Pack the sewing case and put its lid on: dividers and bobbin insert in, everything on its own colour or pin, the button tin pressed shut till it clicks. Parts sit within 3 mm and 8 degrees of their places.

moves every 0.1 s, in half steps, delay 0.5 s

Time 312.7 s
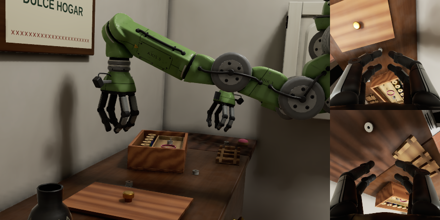C508 R560569633481598490550501413046t518469647i518531647m482531647r482469646e618539585 L471549500500600500418500557013t518514646i518485646m482485646r482514647e543508484

R555514537510472489500e505510509 Le498498502
R542524527507482493500
R528530518505490495500
R517536509
R508530503
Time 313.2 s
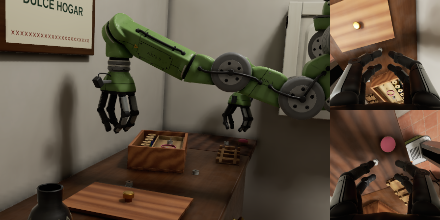C508 R581572647495600496574501433046t518469647i518531647m482531647r482469646e623532587 L471549500500600500418500557013t518514646i518485646m482485646r482514647e543508484

R504516499
R502502498
hold
hold
hold
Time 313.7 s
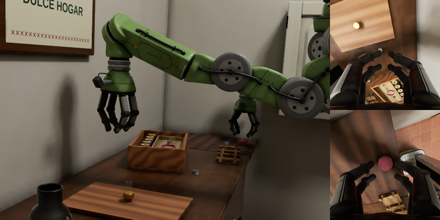C508 R589579653500600500582499443046t518469647i518531647m482531647r482469646e625536588 L471549501500600500418500557013t518514646i518485646m482485646r482514647e543508484

R502508498
R502518498500500502500
R502524498
R502522498
R502522498
R502518498
R502510498
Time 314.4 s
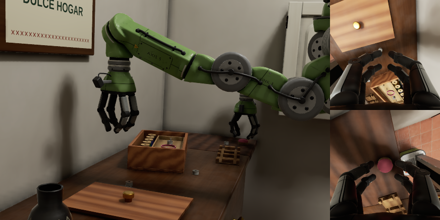C508 R590581653500600500582500443046t518469647i518531647m482531647r482469646e625538587 L471549500500600500418500557013t518514646i518485646m482485646r482514647e544508484

hold
hold
Rt500504500i500497500m500497500r500502500
Rt500506500i500491500m500492500r500508500
Rt500506500i500489500m500490500r500511500
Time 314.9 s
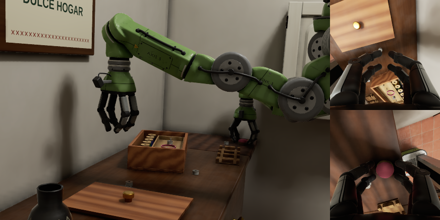C508 R590587653500600500582500443046t518469647i518531647m482531647r482469646e625542587 L471549501500600500418500557013t518514646i518485646m482485646r482514647e544508484

Rt500506500i500494500m500495500r500504500
Rt500506500i500496500m500495500r500505500
Rt500503499i500496498m500496499r500503499
Rt500505497i500490496m500491497r500509497
Rt500505497i500489496m500491497r500509497
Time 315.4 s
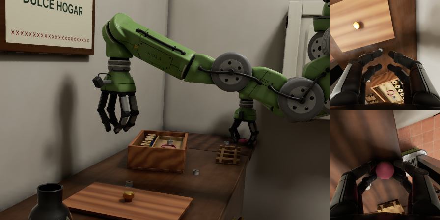C508 R590587653500600500582500443037t518474647i518526647m482526647r482473646e626542587 L471549500500600500418500557013t518514646i518485646m482485646r482514647e544508484

R500496498i500491497
R497478493t500505499
R492458489i500491498r500509498
R483454479500494500500m500492498
R472464470500484500500t500506498r500510497
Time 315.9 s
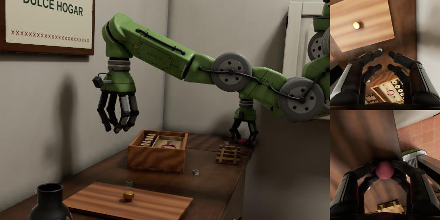C508 R590587653500600500582500443027t518478646i518521646m482521646r482478646e626542587 L471549500500600500418500557013t518514646i518485646m482485646r482514647e544508484

R456474455500472500500i500490497m500491497
R442478441500464500500
R434478431500460500500r500510497
R430478429500460500500t500506498i500489497m500490497r500511497
R428480426498460500500t500507498i500488496m500489496r500512496
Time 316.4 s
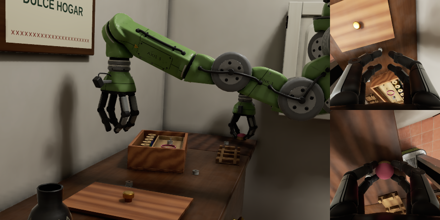C508 R587580650500600500583500445027t518478646i518521646m482521646r482478646e625539586 L471549501500600500418500557013t518514646i518485646m482485646r482514647e544508484

R428480426498458500500
R428478428500458502500
R428478426500460502500
R428478426498460502500
R428480426498460502500
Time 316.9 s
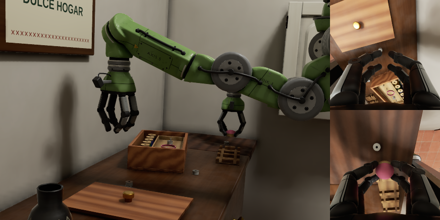C508 R571575635500600501597500474026t519478646i518521646m482521646r482478646e622535581 L471549500500600500418500557013t518514646i518485646m482485646r482514647e543508484

R428478428500460502500
R428478428500460502500
R428478428500460500500
R428478428500460500500
R430480429498460502500
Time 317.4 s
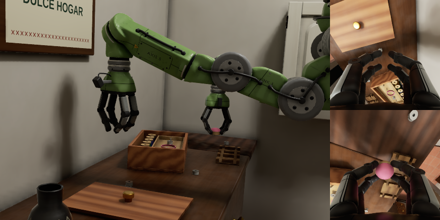C508 R552570616500600500599500511026t519478646i518520646m482520646r482478646e616530578 L471549500500600500418500557013t518514646i518485646m482485646r482514647e544508484

R430478429498458502500
R430478429500460502500
R430478429500460502500
R441484438500460502500
R453488452499462504500
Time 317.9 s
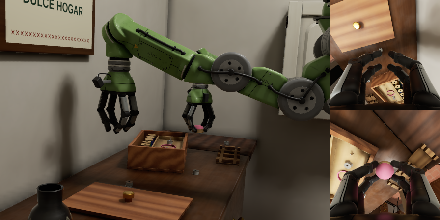C508 R533565598501600501589499545026t519478646i518520646m482520646r482478646e604525575 L471549500500600500418500557013t518514646i518485646m482485646r482514647e544508484

R465496464497470504500
R472506471498480502500
R477524476500490502500
R479538479500496502500
R486546484
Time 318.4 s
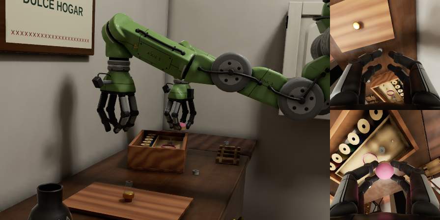C508 R516561581501600501568499574026t519478646i518520646m482520646r482478646e590518570 L471549500500600500418500557013t518514646i518485646m482485646r482514647e544508484

R493542493
R500526498
R504508501
hold
hold
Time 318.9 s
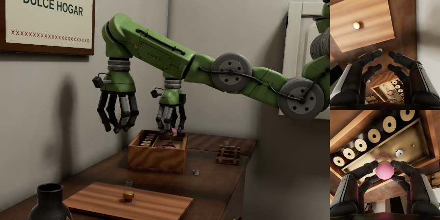C508 R508566573501600500557500582026t519478646i518520646m482520646r482478646e584519568 L471549500500600500418500557013t518514646i518485646m482485646r482514647e544508484

hold
hold
hold
R504498503
hold
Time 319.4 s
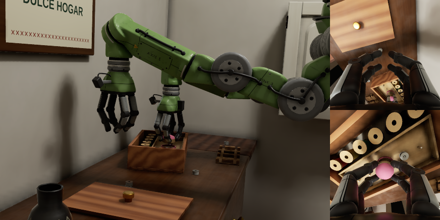C508 R507571573500600500558500582026t519478646i518520646m482520646r482478646e583523567 L471549500500600500418500557013t518514646i518485646m482485646r482514647e544508484

hold
Ri501488497m501490497r501513496
hold
R502502500
R502508500
R504512503
R504514501
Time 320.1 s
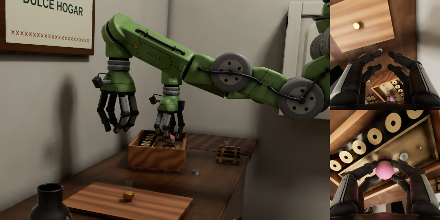C508 R507570573500600500558500582026t519478646i518520646m482520646r482478646e583523567 L471549500500600500418500557013t518514646i518485646m482485646r482514647e544508484

R504512501
R504512501
R504508501i501488496m501489497r501513496
R504504501
hold
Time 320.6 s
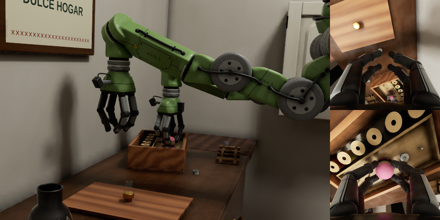C508 R507572573500600500558500582026t519478646i518520646m482520646r482478646e583524567 L471549500500600500418500557013t518514646i518485646m482485646r482514647e544508484

hold
Rt500504499i501494498m501495498r501507498
Rt500501500i500500501m500500501r500501500
Rt500499500i500501500m500501500r500499500
Rt500498500i500502500m500502500r500499500
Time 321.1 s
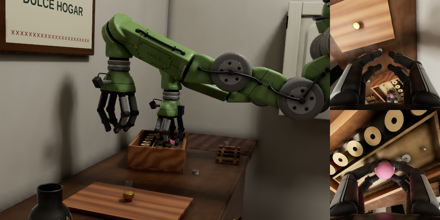C508 R507575573500600500558500582026t519478646i518520646m482520646r482478646e584526567 L471549500500600500418500557013t518514646i518485646m482485646r482514647e544508484

Rt500498500i500502500r500498500
Rt500497500i500503500m500503500r500498500
Rt500496500i500505500m500504500r500497500
Rt500497500r500497500
Rt500500499i500505501m500503500r500499500
Rt500501500i500503500
Rt499500500r500499500
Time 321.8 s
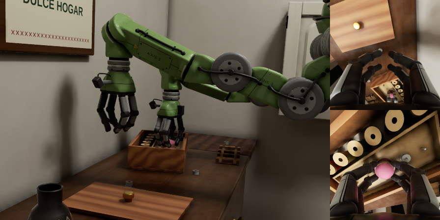C508 R507575573500600500558500582030t519476646i518522646m482522646r482476646e584526567 L471549500500600500418500557013t518514646i518485646m482485646r482514647e544508484

Rt500499501m500501500
hold
hold
R505480497
R507458493
R515444480
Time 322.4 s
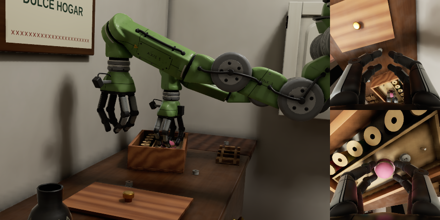C508 R508575573500600500558500582039t518473647i518528646m482527646r482472646e584526567 L471549500500600500418500557013t518514646i518485646m482485646r482514647e544508484

R525444465500502500500t500503500i500498500m500498500r500503500
R539456441500510500500t500505500i500496500m500496500r500505500
R550474425500518498500i500496500m500496500
R558488412500520498500i500498500m500498500r500502500
R560494408500520498500t500506498i500492498m500493498r500507498
R562500408500520498500t500501500i500499500m500499500r500501500
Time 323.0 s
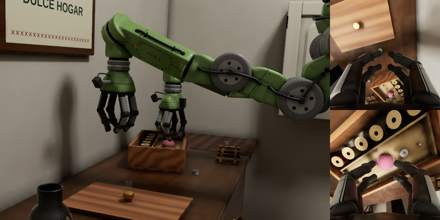C508 R509567571500600500558500582040t519472647i518528646m482527646r482472646e585522567 L471549500500600500418500557013t518514646i518485646m482485646r482514647e544508484

R560502412498518498500t500499500
R550512425498516498500i500502501
R539524441498514498500
R528538462
R520548477
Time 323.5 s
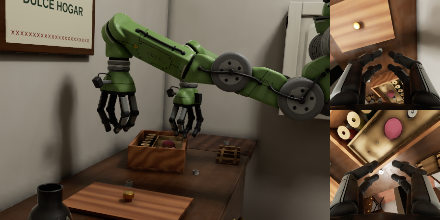C508 R520562553499600500568500573029t519478646i518524646m482523646r482477646e595522559 L471549500500600500418500557013t518514646i518485646m482485646r482514647e544508484

R512554488500500500500
R507556497e510530501
R504550501
R504540501
R504524501
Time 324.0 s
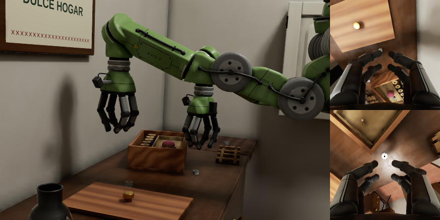C508 R532567535500600500577500564030t519477646i518523646m482523646r482478646e602528554 L471549500500600500418500557013t518514646i518485646m482485646r482514647e544508484

hold
hold
R502498500
R502500500
R502514500
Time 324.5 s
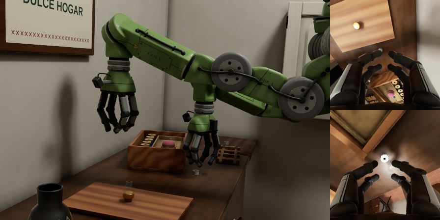C508 R532579534500600500577500564030t519477646i518523646m482523646r482477646e605535554 L471549500500600500418500557013t518514646i518485646m482485646r482514647e544508484

R500530502
R502534502
R502528502
R502516500
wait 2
R504498501t500503500i500498500m500498500r500502500
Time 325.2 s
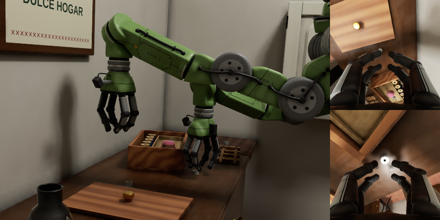C508 R532583534500600500577500564030t519477646i518523646m482523646r482477646e605538554 L471549500500600500418500557013t518514646i518485646m482485646r482514647e544508484

Rt500505500i500496500m500496500r500504500
Ri500496500r500504500
Rt500505500i500496500m500496500r500504500
Rt500504500i500496500m500496500r500504500
Ri500496500m500496500r500504500
Ri500497499m500498499r500503499
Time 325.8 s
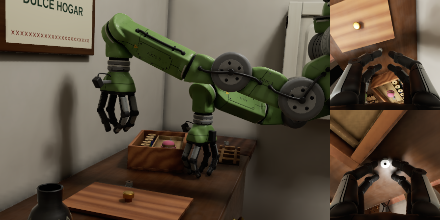C508 R532587534500600500577500564030t519477646i518523646m482523646r482478646e605540554 L471549500500600500418500557013t518514646i518485646m482485646r482514647e544508484

Rt500502499m500499499
R502496500t500503499i500496499m500498499r500502499
R502478500
R502456502
R502434502
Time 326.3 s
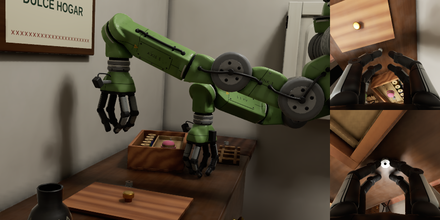C508 R532587534500600500577500564018t519484647i518518646m482517646r482483646e605540554 L471549500500600500418500557013t518514646i518485646m482485646r482514647e544508484

R499424504
R490420511
R481428519500502500500
R476448523500514500500
R477470521500526500500
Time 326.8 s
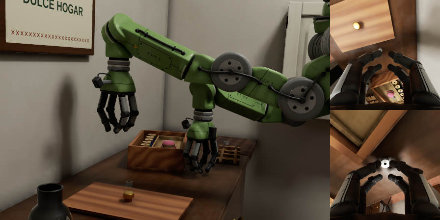C508 R532583534500600500577500564016t519485646i518517647m482514645r482486645e605538554 L471549500500600500418500557013t518514646i518485646m482485646r482514647e544508484

R474484522500536500500
R472490526500538500500
R467496529500538500500e467488507
R463498533500538500500e464486509
R460500534500540502500e464486511
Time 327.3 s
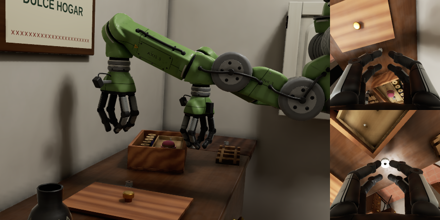C508 R528566537500600500579500561016t519485647i518517647m482514645r482486645e600527554 L471549500500600500418500557013t518514646i518485646m482485646r482514647e544508484

R460504536500540502500
R458502536500538502500
R460504536500538502500
R467504529500534502500
R479506521502530502500
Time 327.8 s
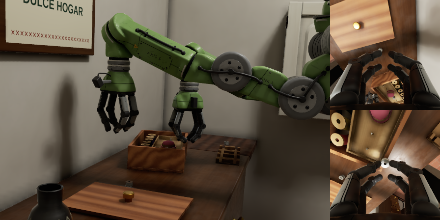C508 R520564544501600500595499532016t519485647i518517647m482514645r482486645e592524556 L471549500500600500418500557013t518514646i518485646m482485646r482514647e544508484

R485514516502518502500
R490522513
R495518507
R499506504500500500500
hold
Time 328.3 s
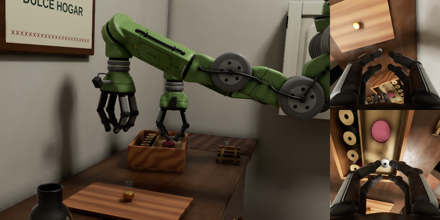C508 R509565552501600500600499499016t519485647i518517647m482514645r482486645e583523559 L471550500500600500418500557013t518514646i518485646m482485646r482514647e544508484

hold
R504506499
R502512498
R502518500
R502518502
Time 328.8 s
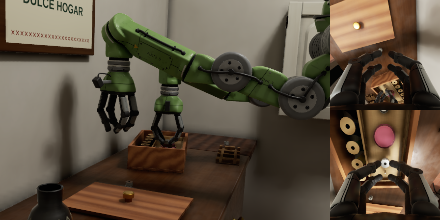C508 R506569555500600500600500491016t519485647i518517647m482514645r482486645e581525560 L471549500500600500418500557013t518514646i518485646m482485646r482514647e544508484

R504522503
R504522501
hold
R504504501
hold
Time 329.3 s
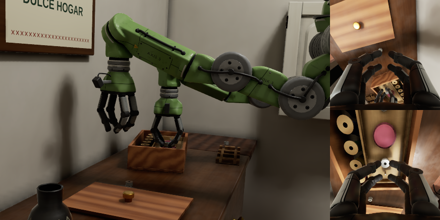C508 R505571555500600500600500491016t519485647i518517647m482514645r482486645e581526559 L471549500500600500418500557013t518514646i518485646m482485646r482514647e544508484

hold
Ri500497499
Rt500501500i500499500
Rt500499500i500501500m500501500r500499500
Rt500498500i500502500m500502500r500498500
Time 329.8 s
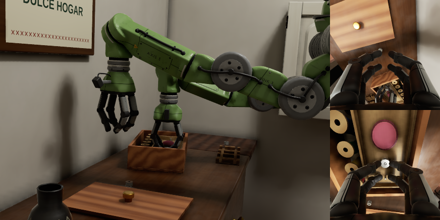C508 R505575555500600500600500491016t519485647i518517647m482514645r482486645e581529560 L471549500500600500418500557013t518514646i518485646m482485646r482514647e544508484

Rt500498500i500502500m500503500r500497500
Rt500497500i500503500m500503500r500497500
Rt500496500i500502500m500504501r500496501
Rr500496501
R504494501m500503501
R504476503
R505456505
R512438516r500499501
R522434528m500501500r500499500
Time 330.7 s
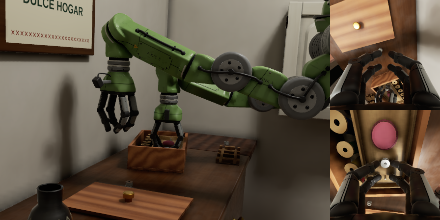C508 R506576555500600500600500491024t519481647i518520647m482517645r482483645e581529560 L471549500500600500418500557013t518514646i518485646m482485646r482514647e544508484

R532442541498504502500r500499500
R542460555494508501500t500498500i500502500m500503501r500498500
R552484573492514501500
R560502588490518502500m500502500r500498500
R567514595488518502500
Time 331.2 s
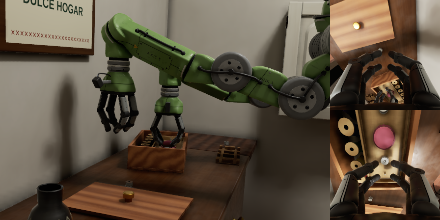C508 R506568556500600500600500491026t519479647i518521647m482520646r482480646e582525560 L471550500500600500418500557013t518514646i518485646m482485646r482514647e544508484

R569516595490516502500
R569518593490514502500
R569520593491514503500e550510532 Le496502501
R567520593492514501500e542512531
R567518593492516501500e538512530
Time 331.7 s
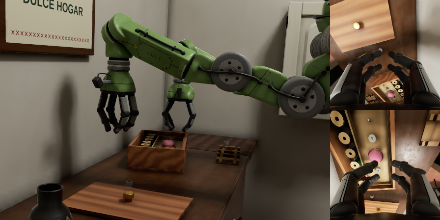C508 R516560571497600495598502482029t519477647i518522647m482523647r482478647e591523567 L471549500500600500418500557013t518514646i518485646m482485646r482514647e544508484

R567520593491516503500
R567516593491516503500
R567520593491514503500
R565518591491514503500
R567518591491514503500
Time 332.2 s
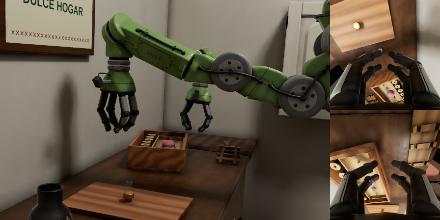C508 R531564592493599487595503470030t519477647i518523647m482523646r482477647e606528576 L471549500500600500418500557013t518514646i518485646m482485646r482514647e544508484

R567516591491514503500
R565516591491514503500
R563518588492514501500
R557516577493514503500
R547516564493512503500e508494538 Le496502501
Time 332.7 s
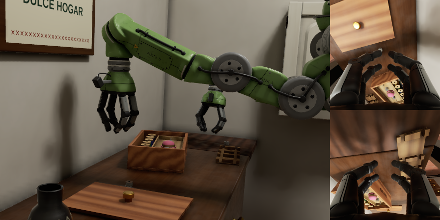C508 R549569618487597479590502456030t519477647i518523647m482523646r482477647e614531584 L471549500500600500418500557013t518514646i518485646m482485646r482514647e543508484

R532522541498508502500
R519526521
R509520505
hold
hold
